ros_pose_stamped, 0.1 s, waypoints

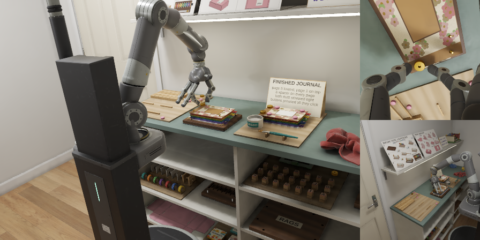R 552 -7 912, 0 -1 -100, -89 45 0, 33, tips 0 -30 176, 30 123 159, 0 27 178, -30 124 157. Base. Camera -722 -909 1435, 71 60 -37, 61 -79 -11
pose: {position: {x: 0.5519, y: -0.0069, z: 0.9118}, orientation: {x: 0.523, y: -0.853, z: 0.002, w: 0.002}}
gripper: {position: 0.0331}
thumb: {thumb_x: 0.0000, thumb_y: -0.0296, thumb_z: 0.1757}
index: {index_x: 0.0303, index_y: 0.1227, index_z: 0.1588}
middle: {middle_x: 0.0000, middle_y: 0.0268, middle_z: 0.1777}
ring: {ring_x: -0.0303, ring_y: 0.1245, ring_z: 0.1570}
base: {forward: 0.0000, left: 0.0000, turn_left: 0.000}

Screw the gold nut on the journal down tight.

pose: {position: {x: 0.5519, y: -0.0065, z: 0.9003}, orientation: {x: 0.522, y: -0.853, z: 0.003, w: 0.002}}
gripper: {position: 0.0333}
thumb: {thumb_x: 0.0000, thumb_y: -0.0289, thumb_z: 0.1748}
index: {index_x: 0.0303, index_y: 0.1253, index_z: 0.1563}
middle: {middle_x: 0.0000, middle_y: 0.0272, middle_z: 0.1778}
ring: {ring_x: -0.0303, ring_y: 0.1255, ring_z: 0.1568}
base: {forward: 0.0000, left: 0.0000, turn_left: -0.001}
